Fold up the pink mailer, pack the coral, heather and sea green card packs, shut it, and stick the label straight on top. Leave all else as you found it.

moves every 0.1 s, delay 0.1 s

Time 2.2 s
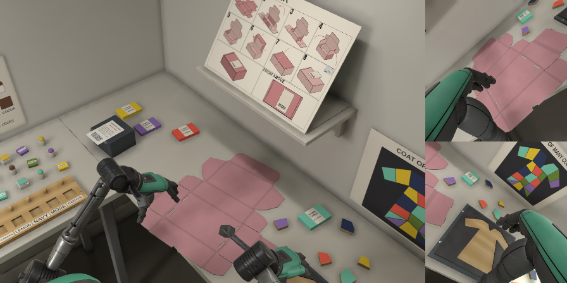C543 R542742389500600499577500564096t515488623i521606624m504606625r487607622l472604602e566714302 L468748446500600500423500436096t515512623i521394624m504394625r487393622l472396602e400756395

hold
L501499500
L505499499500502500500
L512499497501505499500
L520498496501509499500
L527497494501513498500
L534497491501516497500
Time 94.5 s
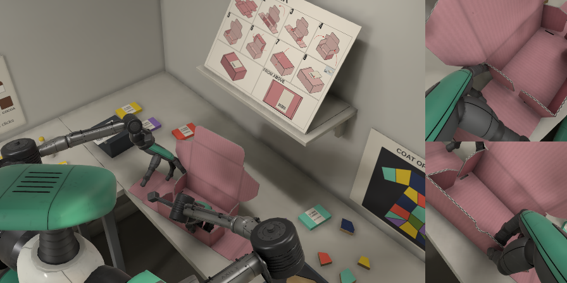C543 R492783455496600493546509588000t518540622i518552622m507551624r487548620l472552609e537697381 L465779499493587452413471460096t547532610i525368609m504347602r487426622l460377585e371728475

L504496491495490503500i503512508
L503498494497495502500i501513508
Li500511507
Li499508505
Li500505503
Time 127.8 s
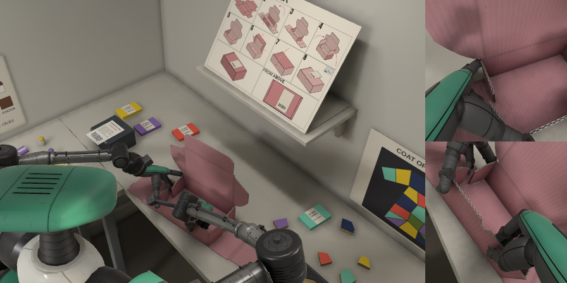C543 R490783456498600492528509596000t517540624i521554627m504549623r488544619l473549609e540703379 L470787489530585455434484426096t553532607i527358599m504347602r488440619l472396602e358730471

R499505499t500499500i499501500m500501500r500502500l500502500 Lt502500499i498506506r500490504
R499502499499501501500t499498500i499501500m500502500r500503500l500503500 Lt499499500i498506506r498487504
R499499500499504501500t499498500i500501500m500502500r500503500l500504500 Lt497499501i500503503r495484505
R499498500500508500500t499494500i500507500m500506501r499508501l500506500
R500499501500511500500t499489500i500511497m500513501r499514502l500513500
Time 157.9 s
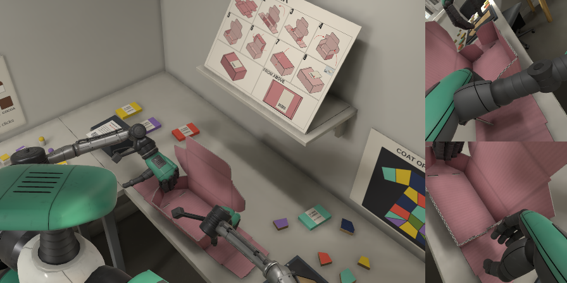C543 R509770439497600500523501597036t515521624i521572626m504572625r488573622l473575610e549704344 L467787494513599492430515570025t622500531i521458564m506460564r490460558l484468567e377735474

R523510492504480500500
R523511491504480500500
R523511492504480500500
R523511491505480500500
R523510492505480499500
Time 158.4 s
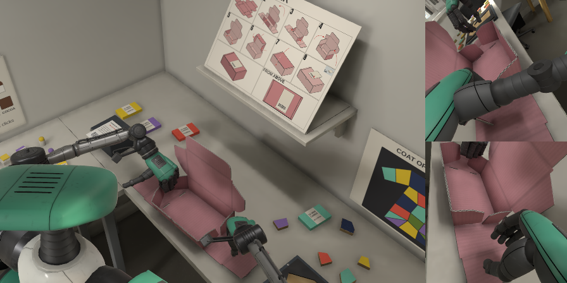C543 R519775434495600506489493599036t515521624i521572626m504572625r488573622l473575610e548706329 L467787494513599492430515570025t622500531i521458564m506460564r490460558l484468567e376735474

R523510492505480499500
R523510492504480499500
R521510492504480500500
R520510493504481500500
R513506496503487500500
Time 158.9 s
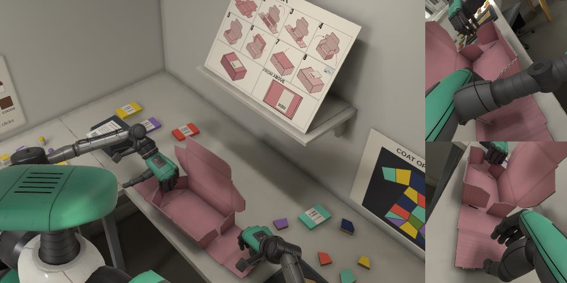C543 R530779430493599513456485589036t515521624i521572626m504572625r488573622l473575610e547710324 L467787494513599492430515570025t622500531i521458564m506460564r490460558l484468567e377735474

R506503499
hold
R501501501500500500500
hold
hold
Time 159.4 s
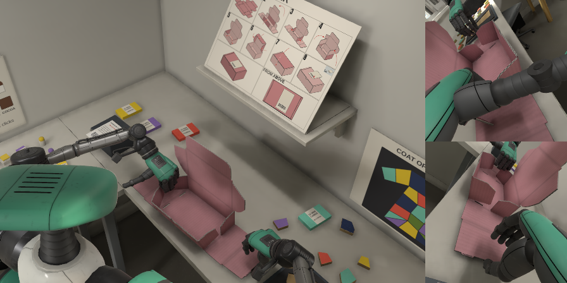C543 R533781428491598515446483583036t515521624i521572626m504572625r488573622l473575610e547711325 L467787494513599492430515570025t622500531i521458564m506460564r490460558l484468567e377735474

L500502499
L500493499
L500480499e501489503
L499470498498499502500l500498499e496485504
L498470497499494501500
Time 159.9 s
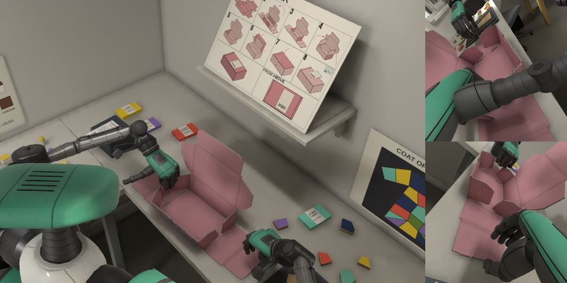C543 R534781429491599514446483583036t515521624i521572626m504572625r488573622l473575610e547711325 L467782494510599491430514570025t622500531i521458564m506460564r490460558l483467568e377734475

L499479497499488502500
L501486499500483502500
L501491500500481502500
L501493499500480502500
L501493499500480502500
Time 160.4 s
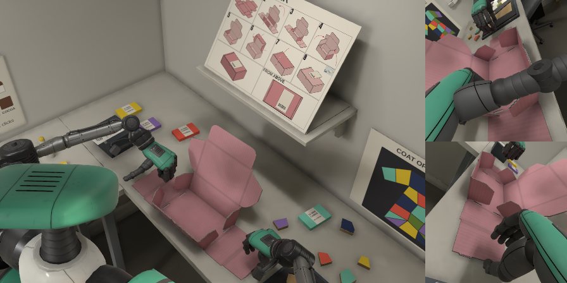C543 R534781429491599515446483583036t515521624i521572626m504572625r488573622l473575610e547711325 L467774493509599493414512550025t622500531i521458564m506460564r490460558l483467568e369729475

L501494498500480502500
L501493499500480501500
L502493499500480501500
L502493499500480502500
L501494498499479502500
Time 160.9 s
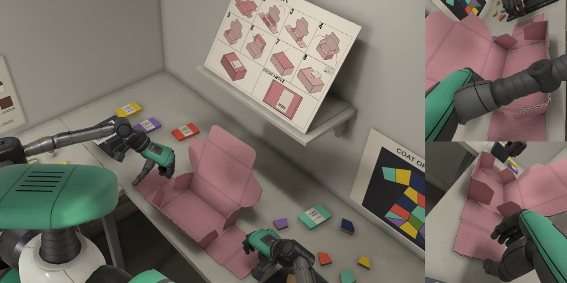C543 R534781429491599515446483583036t515521624i521572626m504572625r488573622l473575610e547711325 L467770493508600496402509517025t622500531i521458564m506460564r490460558l483467568e362726474

L501494498499479502500
L501493499500480502500e495491500
L502493499500480502500e498490501
L502493499500479502500e499494501
L502494498500479502500
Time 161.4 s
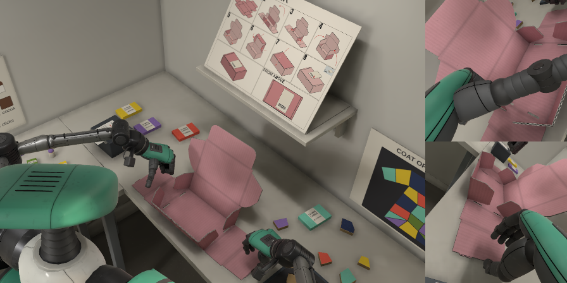C543 R534781429491599515446483583036t515521624i521572626m504572625r488573622l473575610e547711325 L468767492505600498402505482025t622500531i521458564m506460564r490460558l483467568e359722473

L502494498500480502500
L502493499500480502500
L501494499500480502500
L501494499500480502500
L502494499499480502500
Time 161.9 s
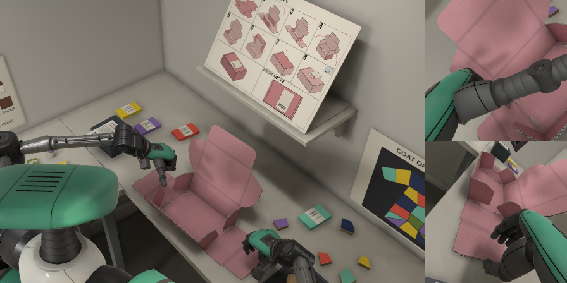C543 R534781429491599515446483583036t515521624i521572626m504572625r488573622l473575610e547711325 L469764492502600500414502449025t622500531i521458564m506460564r490460558l483467568e361721474

L502494499499482502500
L501495499500487501500
L500497499500493501500
hold
hold
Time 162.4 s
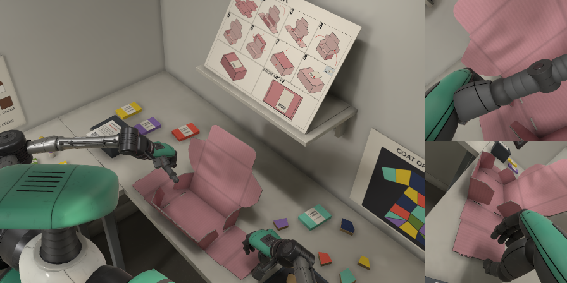C543 R534781429491599515446483583036t515521624i521572626m504572625r488573622l473575610e547711325 L469762492500600500428500430025t622500531i521458564m506460564r490460558l483467568e365722476

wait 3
L499499499
hold
L499499499
hold
hold
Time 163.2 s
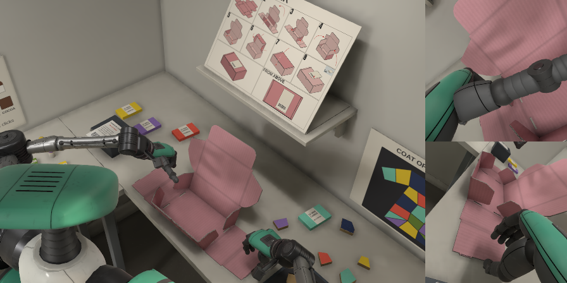C543 R534781429491599515446483583036t515521624i521572626m504572625r488573622l473575610e547711325 L469762491500600500428500430025t622500531i521458564m506460564r490460558l483467568e365722476

hold
Lt498503511i500504508m500500502r500503500l501499500
Lt486513541i500503534m500502517r500505508l499500501
Lt462518565i501478557m499481548r499498539l496497517
Lt433515568i501440550m499451556r496464561l489473538
Lt410503549i500439525m499440540r498433552l487443533
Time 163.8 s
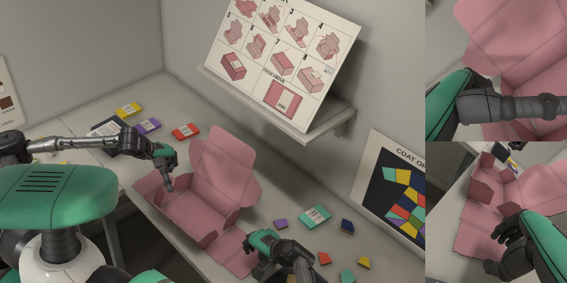C543 R534781429491599515446483583036t515521624i521572626m504572625r488573622l473575610e547711325 L469762491500600500428500430063t584518598i521436623m505443613r489458599l475462590e365722476

Li500459501m499458513r499437523l496435513
Li500484497m500475500r500466501l502460498
Lt488496501i500493498r500488498l504484494
Lm500493499l502493496
L500505502501499500500l501495497
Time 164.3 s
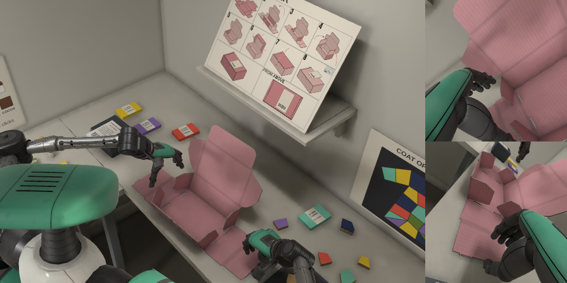C543 R534781429491599515446483583036t515521624i521572626m504572625r488573622l473575610e547711325 L469762491500600500428500430096t516512623i521394624m504395625r488394622l472399604e365722476

L500512505501498499500
L500518506
L500518507501498499500
L500514505
L500509504
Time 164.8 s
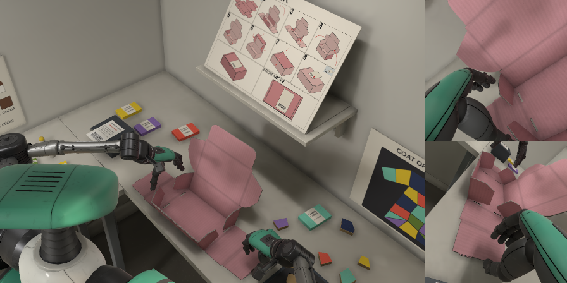C543 R534781429491599515446483583036t515521624i521572626m504572625r488573622l473575610e547711325 L469768494501600501430501429096t515512623i521394624m504394625r488393622l472395602e365724475

L500505502
hold
hold
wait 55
L501502500500499500500e502497501
L502505499500498500500
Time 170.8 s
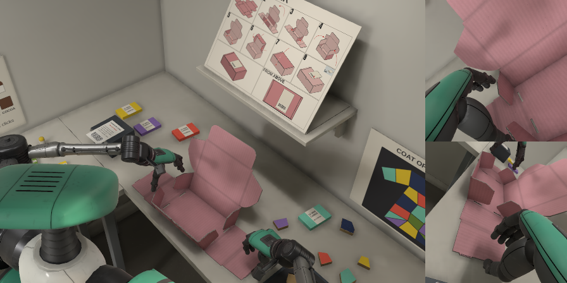C543 R534781429491599515446483583036t515521624i521572626m504572625r488573622l473575610e547711325 L469770495501600501430502428096t515512623i521394624m504394625r488393622l472395602e365725475

L502507499
L501507499
L500504500
hold
hold
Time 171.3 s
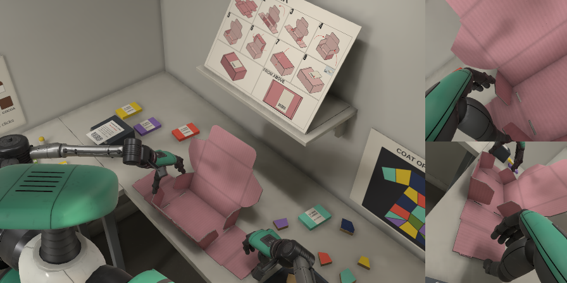C543 R534781429491599515446483583036t515521624i521572626m504572625r488573622l473575610e547711325 L470772494502600501432502427096t515513623i521393624m504394625r488393622l472395602e366725475

Li500501500
hold
Lt501499500
Li501502501
hold
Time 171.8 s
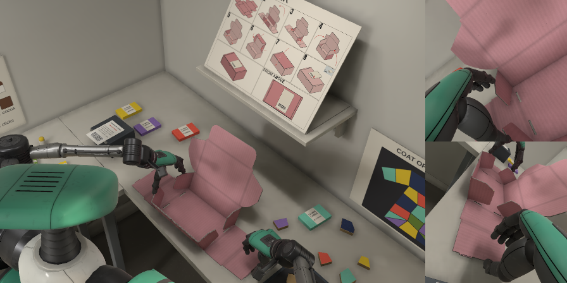C543 R534781429491599515446483583036t515521624i521572626m504572625r488573622l473575610e547711325 L470773495501600501431502427096t515513622i521393624m504394625r488393622l472395602e366725475

Lt501498500
hold
Lt501497501
Lt500496501
Lt501495502
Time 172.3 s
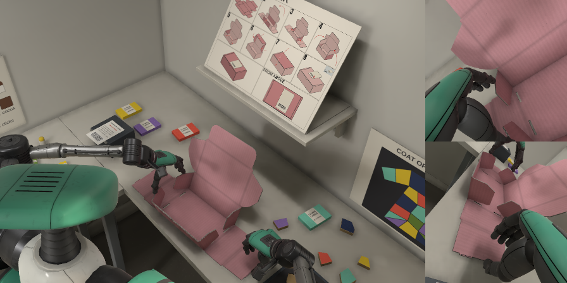C543 R534781429491599515446483583036t515521624i521572626m504572625r488573622l473575610e547711325 L470772495502600501432502427096t516511622i521394624m504394625r488393622l472395602e366725475

Lt500497501i500502501
hold
Lt500499500
hold
Li499501500
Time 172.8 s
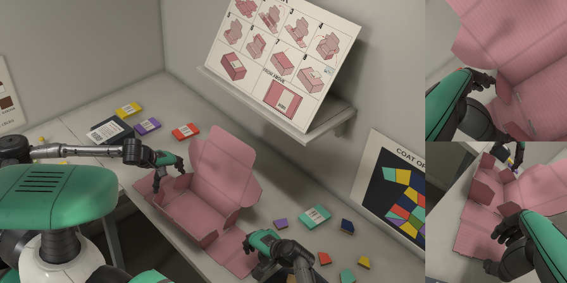C543 R534781429491599515446483583036t515521624i521572626m504572625r488573622l473575610e547711325 L470772495502600501432502427096t516509623i521395625m504394625r488393622l472395602e366725475

hold
Li500499500
hold
Li501496499
hold
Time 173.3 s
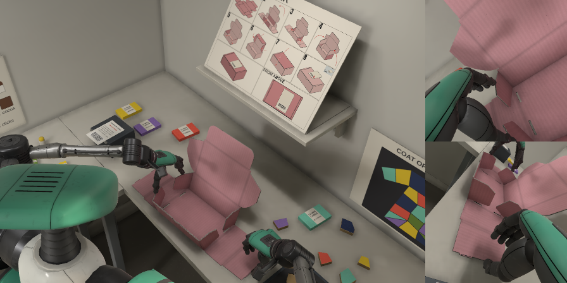C543 R534781429491599515446483583036t515521624i521572626m504572625r488573622l473575610e547711325 L470772494502600501432502427096t516508623i520397625m504394625r488393622l472395602e366725475

Li501498499
hold
hold
hold
hold
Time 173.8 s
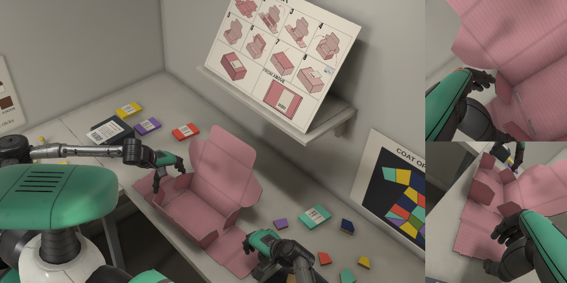C543 R534781429491599515446483583036t515521624i521572626m504572625r488573622l473575610e547711325 L470773494501600501432502427096t516508623i521393623m504394625r488393622l472395602e366725475

Li500501500
hold
Li500503501
Li500504501
Li500506502
Li500507502
Li499508502
Li499507502
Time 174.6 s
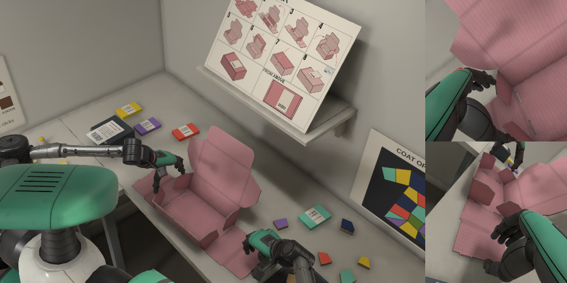C543 R534781429491599515446483583036t515521624i521572626m504572625r488573622l473575610e547711325 L470772495502600501432502427096t516508623i521398625m504394625r488393622l472395602e366725475

Li500507502
hold
hold
Li500501500
hold
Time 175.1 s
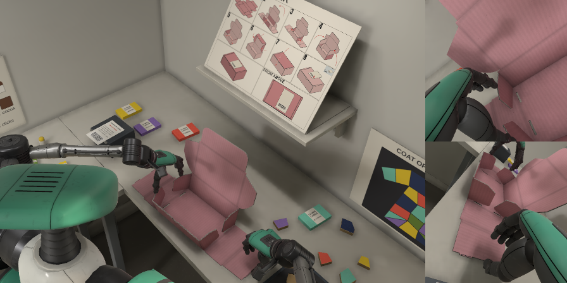C543 R534781429491599515446483583036t515521624i521572626m504572625r488573622l473575610e547711325 L470772495502600502432502427094t516508623i520405627m504394625r488393622l472395602e366725475

hold
hold
hold
Li501500500
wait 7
Lt501500500
hold
Li500499500
